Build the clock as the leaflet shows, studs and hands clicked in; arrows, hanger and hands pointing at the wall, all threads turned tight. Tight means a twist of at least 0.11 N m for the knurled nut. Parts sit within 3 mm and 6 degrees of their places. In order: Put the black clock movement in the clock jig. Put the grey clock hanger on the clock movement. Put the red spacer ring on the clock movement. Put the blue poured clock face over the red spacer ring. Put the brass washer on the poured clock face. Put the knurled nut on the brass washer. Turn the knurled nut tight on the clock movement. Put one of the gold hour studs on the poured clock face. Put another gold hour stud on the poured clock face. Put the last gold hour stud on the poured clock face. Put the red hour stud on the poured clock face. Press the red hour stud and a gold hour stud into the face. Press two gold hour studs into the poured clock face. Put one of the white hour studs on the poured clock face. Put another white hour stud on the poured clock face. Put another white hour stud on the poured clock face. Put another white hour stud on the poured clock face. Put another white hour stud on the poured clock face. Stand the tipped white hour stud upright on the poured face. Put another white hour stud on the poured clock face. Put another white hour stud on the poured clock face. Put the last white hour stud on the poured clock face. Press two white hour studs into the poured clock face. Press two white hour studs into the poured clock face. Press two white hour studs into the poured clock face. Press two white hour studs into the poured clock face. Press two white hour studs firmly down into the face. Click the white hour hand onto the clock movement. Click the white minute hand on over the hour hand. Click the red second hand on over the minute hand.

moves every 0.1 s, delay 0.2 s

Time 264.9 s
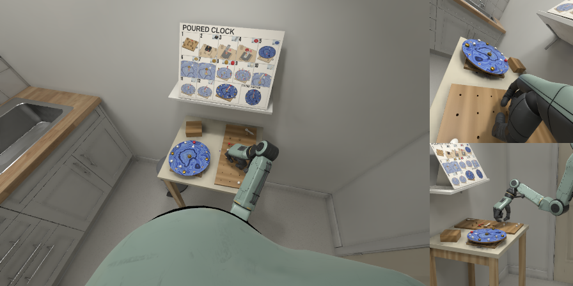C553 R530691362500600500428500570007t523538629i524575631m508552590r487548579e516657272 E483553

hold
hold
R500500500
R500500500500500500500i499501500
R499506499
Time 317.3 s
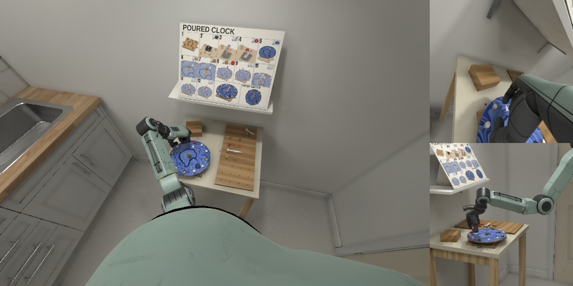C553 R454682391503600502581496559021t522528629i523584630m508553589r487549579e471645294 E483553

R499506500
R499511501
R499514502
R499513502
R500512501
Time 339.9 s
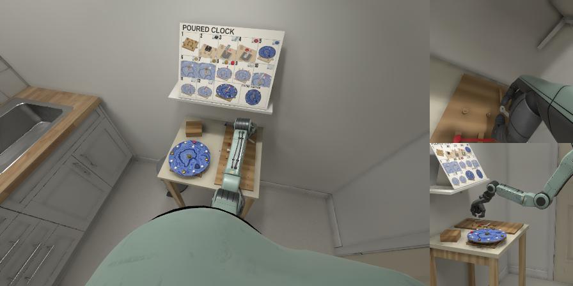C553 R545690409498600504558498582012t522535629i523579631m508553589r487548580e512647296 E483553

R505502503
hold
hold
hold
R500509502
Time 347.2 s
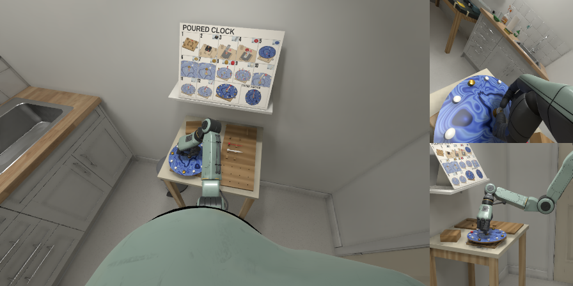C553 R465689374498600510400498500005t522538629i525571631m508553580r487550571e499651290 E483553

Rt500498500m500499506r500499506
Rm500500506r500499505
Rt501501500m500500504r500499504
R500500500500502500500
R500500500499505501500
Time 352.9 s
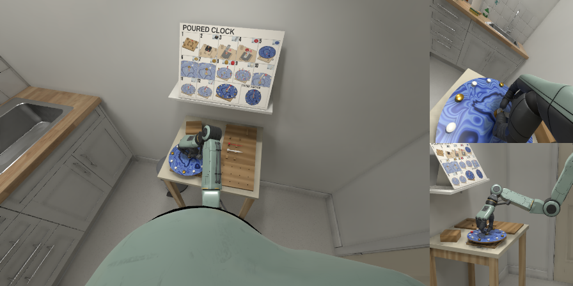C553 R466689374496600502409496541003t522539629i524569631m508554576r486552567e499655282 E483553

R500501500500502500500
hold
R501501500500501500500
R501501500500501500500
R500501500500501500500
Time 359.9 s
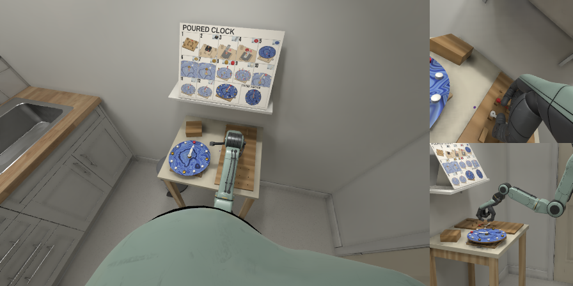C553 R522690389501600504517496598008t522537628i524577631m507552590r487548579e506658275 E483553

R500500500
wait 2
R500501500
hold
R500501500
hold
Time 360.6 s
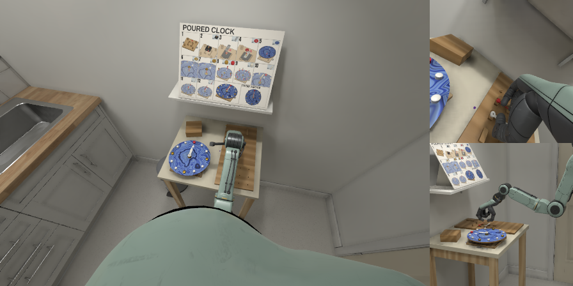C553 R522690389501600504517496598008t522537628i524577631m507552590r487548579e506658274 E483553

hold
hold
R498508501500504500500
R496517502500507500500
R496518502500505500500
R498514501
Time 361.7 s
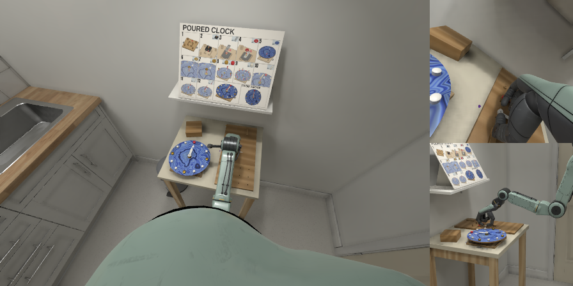C553 R521697390501600504524495597008t522537628i524577631m507552590r487548579e504658273 E483553

Rt501501501i500498500
Rt500504501i500495500
Rt500504500
Rt500503500i500495500
Rt500502500i500495500
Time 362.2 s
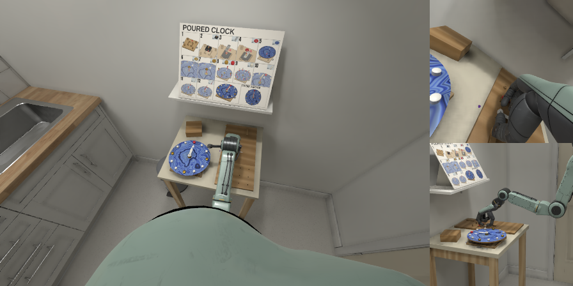C553 R521697390501600505524495597006t522538629i524575631m507552590r487548579e504658273 E483553

Rt500502500i501495500
Rt500503500i501495500
R500502499499500500500t500504500i500495500
Rt500501499i500498499
Rt501503497i501496497m500500497r500501498
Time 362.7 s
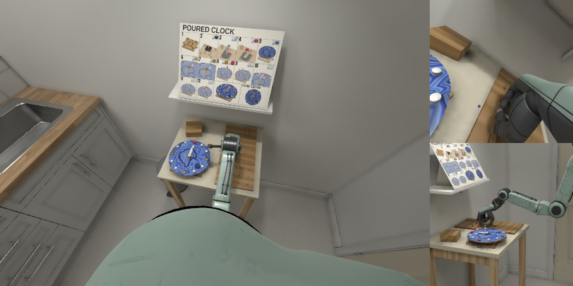C553 R521697390501600505524495597000t522542629i525568631m507552589r487548579e504658273 E483553

R499502500m501500496r500500496
R499499500
R498495500500499500500t501504498m500500496r500500497
R491489498500493500500t500505498m500500496r500500497
R483482495500485500500t500506498i501494498m500500496r500500497
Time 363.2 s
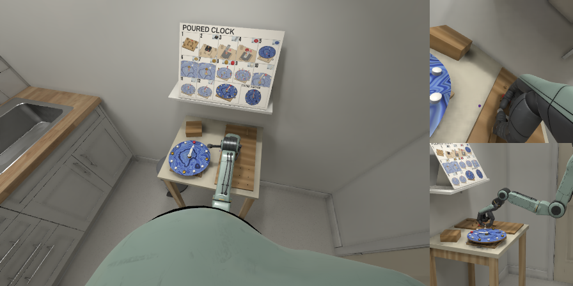C553 R521697389501600504524496597000t522541628i525568631m508552586r487548576e504658273 E483553

R473476493500478500500i501494497m500500496r500501497
R466472492500472500500m500500496r500501497
R462474491500469499500
R461480490500468500500m500501497r500501497
R461488490499468500500
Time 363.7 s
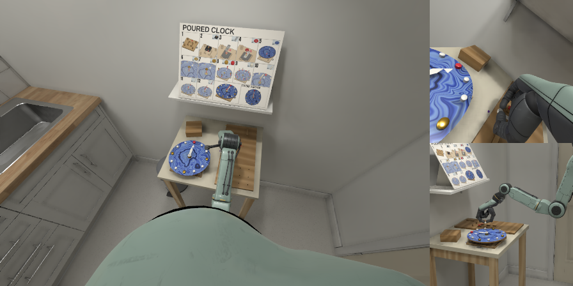C553 R510687386501600505492495600000t522541629i525568631m508552579r487549571e504658273 E483553

R462494491500468500500
R463497491500468501500m500501499r500502499
R463499491500468501500
R461500491500468500500
R459500490500468500500
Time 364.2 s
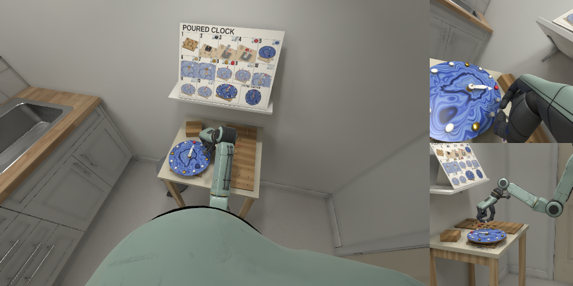C553 R489681381499600505437496578000t522541629i525568631m508554576r487551568e503657278 E483553

R461500490500470501500
R466499492500473501500
R476499494500480501500
R486500496499488501500
R493500498499494501500
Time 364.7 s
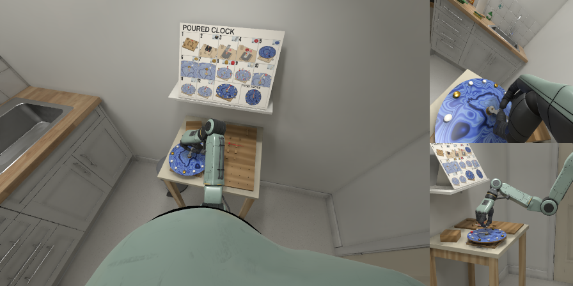C553 R468681375497600505405496532001t522541629i525568631m508554576r487552567e500653287 E483553

hold
R500500500500500500500
hold
R501501500
R503509500
R505515499500499500500
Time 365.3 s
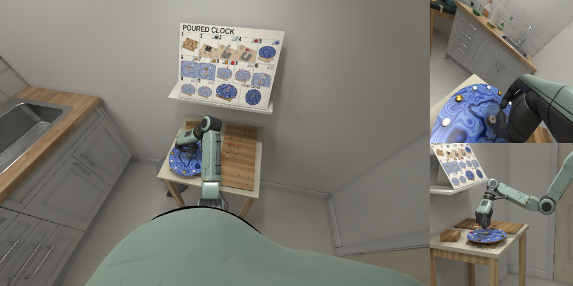C553 R464681374496600504402495520001t522541629i525568631m508554576r487552567e499652289 E483553

R504514499
R501509500
R500506500
R500505500
hold
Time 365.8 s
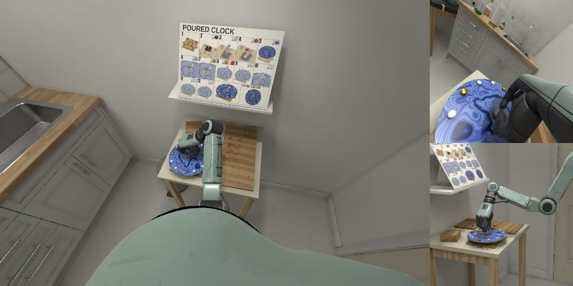C553 R466687374496600504402495520001t522541629i525568631m508554576r487552567e499653288 E483553

hold
hold
hold
R500501500500499500500
Ri501495498
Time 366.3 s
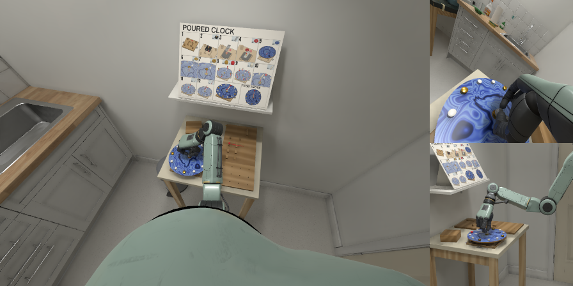C553 R466688374496600504402495520001t522541629i525568631m508554576r487552567e499653287 E483553

R500500501500499500500i501494497
R500501500500499500500t502506498
R499506500t501505498
R500510500t501506498
R500514500
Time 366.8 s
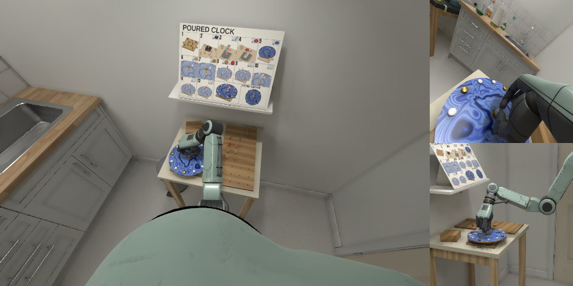C553 R466688374496600504402495518001t522541629i525568631m508554576r487552567e499653288 E483553

R500516500
R499516500
hold
hold
R500508499
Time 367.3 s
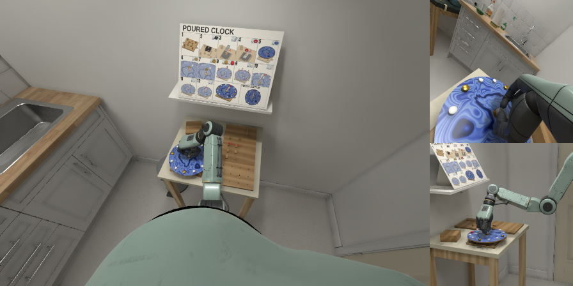C553 R465689375495600505402495518001t522541627i525568629m508554576r487552567e499653289 E483553

R500503499
R500499500
R500496500
R500496500t501504499i501496499m500499502r500499501
Rm500499503r500498503
Rm500499503
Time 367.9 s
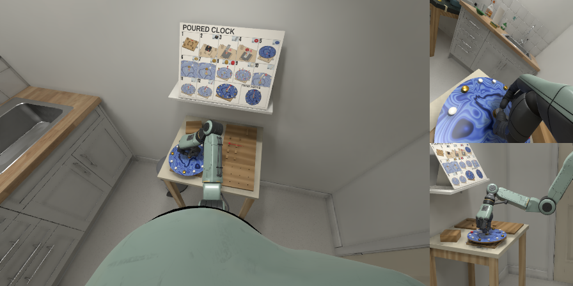C553 R466688374496600504402495518001t522541629i525568630m508554576r487552567e499652288 E483553

Rt500505497i500494497
Rt500506497
Rt501507497i501493497m500500499r500501499
R500500499
Rt501506497i501494497m500501498r500501498
Rt501505498i501496498
Rt501504498m500500501r500500501
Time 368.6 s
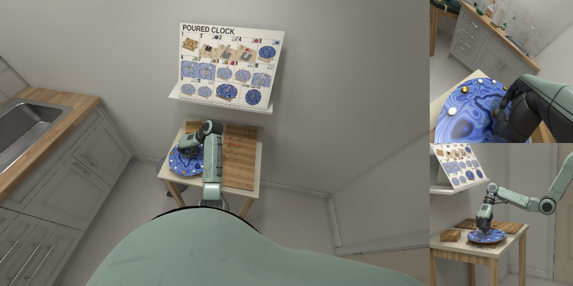C553 R466688374496600504402495518000t522542629i524568631m508553578r487551569e499653288 E483553

Rr500499502
Rt501505497i501495497
hold
R500501500t501506497i501494497m500500499r500501498
R500504500t501507497i501494496m500501498
R500508499i501493496
R500512499m500500498r500500499
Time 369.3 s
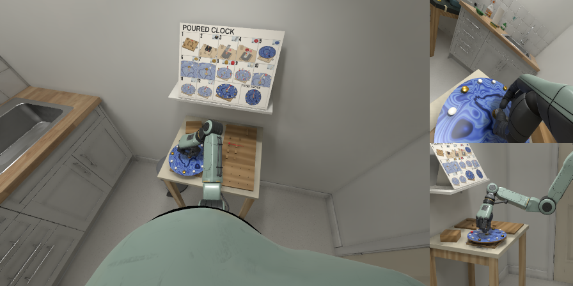C553 R466688374496600504402495518000t522541629i525568631m508553578r487551569e499652288 E483553

R499515500m500500499
R499518500i501493498
R500520499
R500518499
hold
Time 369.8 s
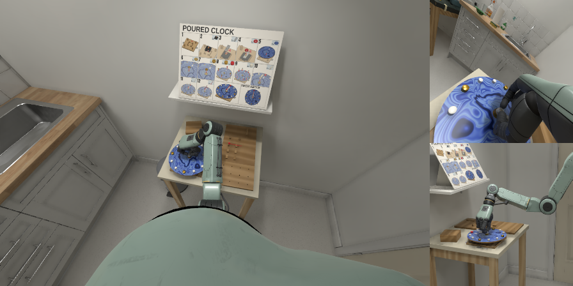C553 R465689375495600505402495518001t521541627i525568629m508554576r487551568e499653289 E483553

hold
R500513499
R500509499
R500504499
R500500499
R500497499
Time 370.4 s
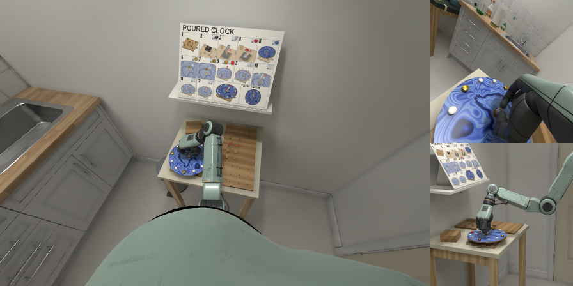C553 R465689375496600504402495518000t521541628i525568630m508554576r487551568e499653288 E483553

R500495499t502505498i501495498m500499502r500500501
R500495499m500499503r500499502
Rm500499503r500499503
Rm500500503
Rr500500502
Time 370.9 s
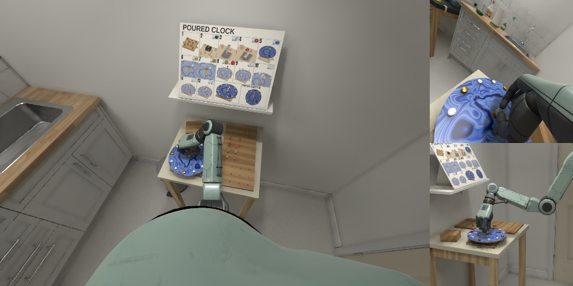C553 R466687374496600504402495518000t521541629i525567631m508553578r487551569e499653288 E483553

hold
R500500500
R501502500
hold
hold
hold
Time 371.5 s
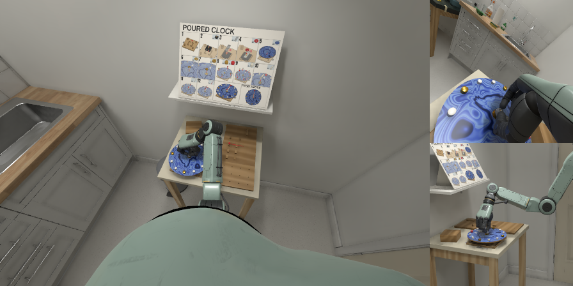C553 R466688374496600504402495518000t521541629i525567631m508553581r487550572e499653288 E483553

Rt500503499i500498499
Rt500501500i500499500
Rt500499500i500501500
hold
Rt500498500i500501499
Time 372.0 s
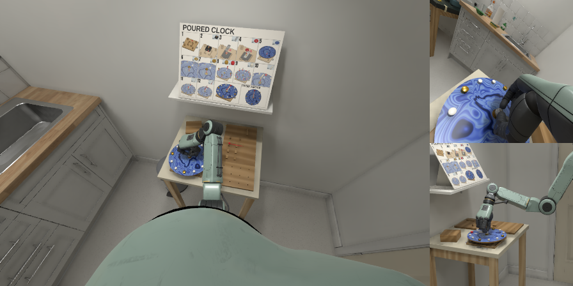C553 R466688374496600504402495518000t521542629i524568631m508553581r487550572e499653288 E483553

Rt500498500i500502500
Rt500495500i499506500m500500503r500499502
Rt501497500m500499506r500498505
Rt501499500m500499506r500499506
Rm500500505r500499505
R499497500t500501499
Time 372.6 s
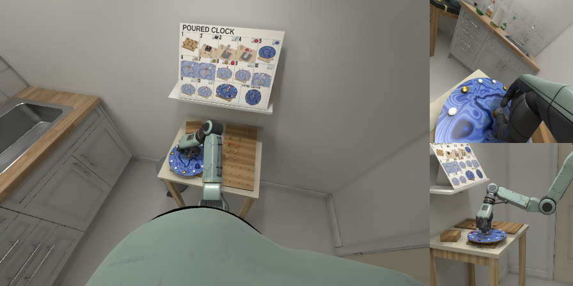C553 R466688374496600504402495518007t522537629i524574631m508552585r487549575e499653288 E483553

R500492500
R505490502500503500500m500500501r500500501
R514495506500510500500
R524499510499518500500
R533500513499525500500
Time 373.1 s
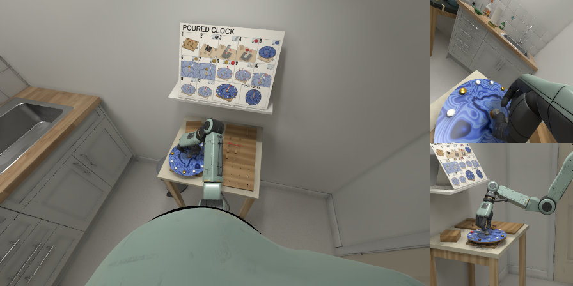C553 R467685375496600504402495522007t522538628i524575631m508552589r487548579e500652288 E483553

R538500516500529500500
R540501517500531500500
R540500517500531500500
R539500516500531500500
R538500516500531500500
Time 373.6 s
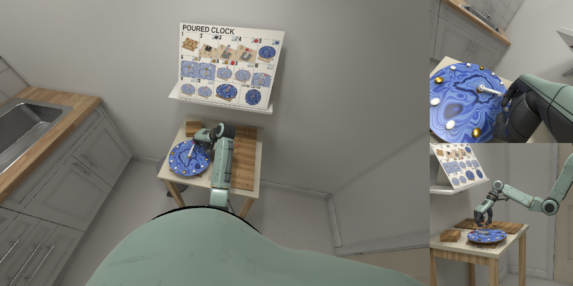C553 R486685383497600504426495567006t522538628i524575631m508552589r487548580e504655284 E483553

R538502516500531499500
R539503517500531499500
R541506517500531500500
R540508517501530500500
R537509516501528499500
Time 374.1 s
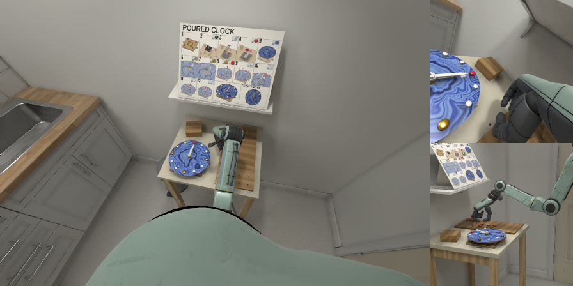C553 R508686393499600504475496597006t522538628i524575631m508552589r487548580e506655281 E483553

R528508512500522499500
R518505508500515499500
R510503505500509499500
hold
hold
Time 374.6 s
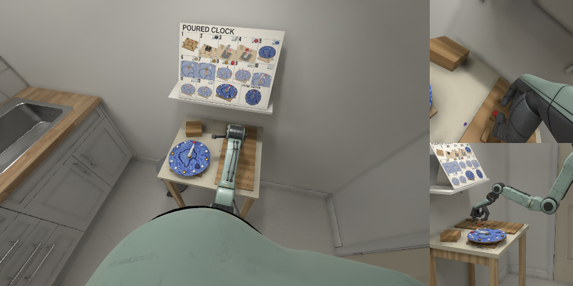C553 R523690399500600504516496599006t522538628i524575631m508552589r487548580e507654284 E483553

hold
R501489495t500499500i500501500
R503477489
R505464480499501500500
R508458471498501500500
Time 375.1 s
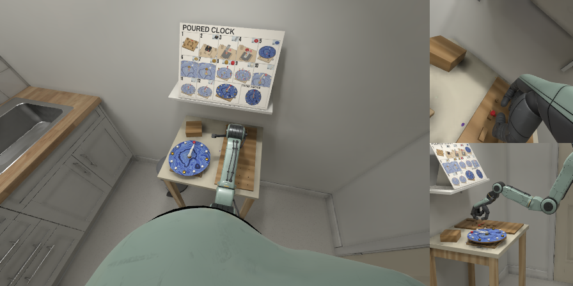C553 R524685397501600504517496598007t522537628i524575631m508552589r487548580e508654283 E483553

R511470460498501500500
R512489454497502501500
R510498462
R506500476
R503501489498500500500
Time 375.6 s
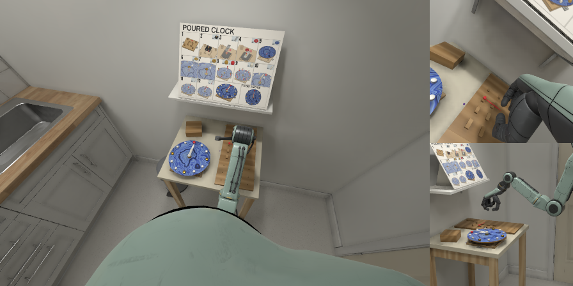C553 R529673379500600502520498598008t522537628i524576631m508552589r487548580e508657276 E483553

hold
hold
hold
R497500511
R494501525501500500500
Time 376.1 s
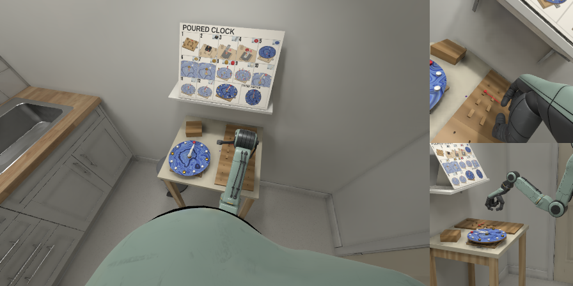C553 R531673375500600500520500598008t522537628i524576631m508552589r487548580e508658272 E483553

R491505540502501499500
R489513548502501499500
R490527542502501500500
R493539530502501500500
R496534517
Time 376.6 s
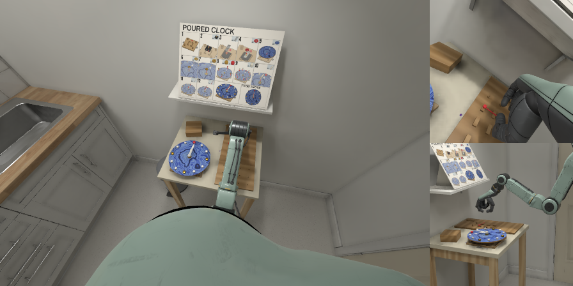C553 R526677393501600502521498598008t522537628i524576631m508552589r487548580e508655282 E483553

R497522509
R499511504502500500500
hold
hold
hold
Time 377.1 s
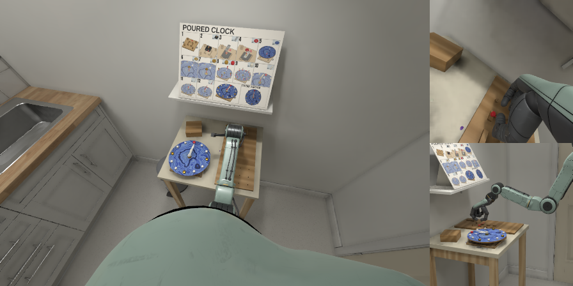C553 R524690400501600503522497598008t522537628i524576631m508552589r487548580e507653286 E483553

hold
R501489495
R502476489
R505464479499499500500
R508458469498499500500
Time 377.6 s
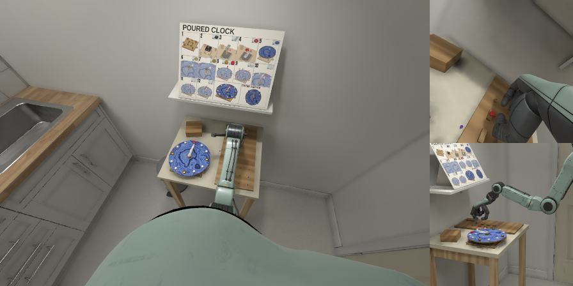C553 R525687399501600504522496598008t522537628i524576631m508552589r487548580e507654284 E483553

R510470459
R511488453497499501500
R509498462
R506500476
R503501489498500500500
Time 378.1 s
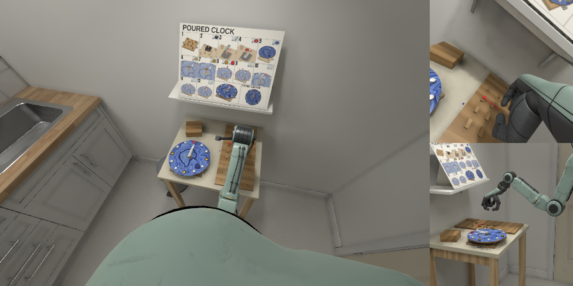C553 R530673379500600502520498598008t522537628i524576631m508552589r487548580e508657276 E483553

hold
hold
hold
R497500511
R494500525501501500500
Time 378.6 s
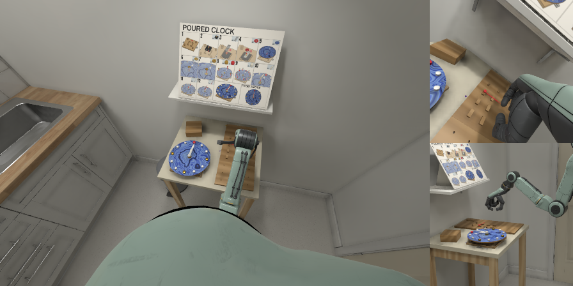C553 R531673375500600500520500598008t522537628i524576631m508552589r487548580e508658272 E483553

R491505540
R488513548502501499500
R489528542503501499500
R492539529
R496534517
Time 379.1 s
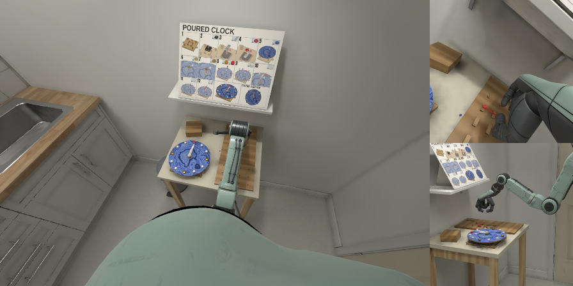C553 R526677393501600502522498598008t522537628i524576631m508552589r487548580e508654283 E483553

R498522510
R499511504502500500500
hold
hold
hold
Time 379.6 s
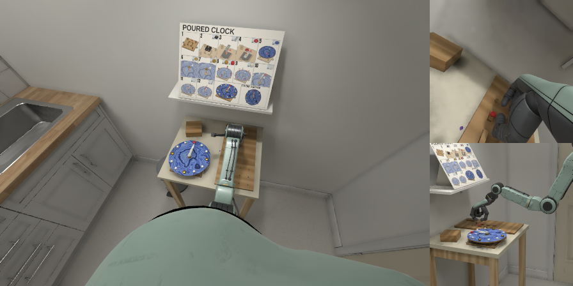C553 R524690400501600503522497598008t522537628i524576631m508552589r487548580e507653285 E483553

R501489495
R503477489
R505464480499500500500
R507458470498499500500
R510470459497499501500
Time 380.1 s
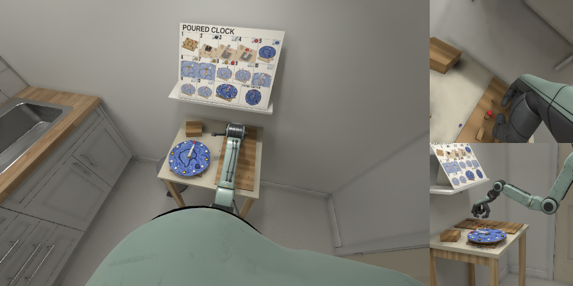C553 R525683397501600504522496597008t522537628i524576631m508552589r487548580e507654284 E483553

R512488453497499501500
R510498461
R506500475498499500500
R503501489
hold
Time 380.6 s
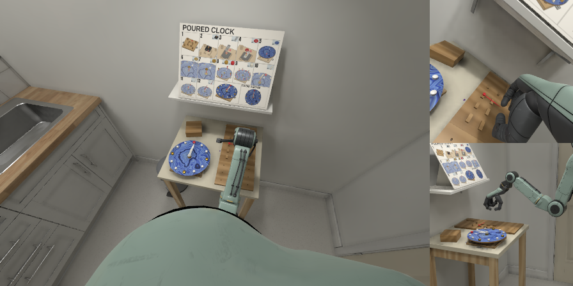C553 R531673377500600502521498598008t522537628i524576631m508552589r487548580e508658274 E483553

hold
hold
R497500511
R493501524501501500500
R490505540
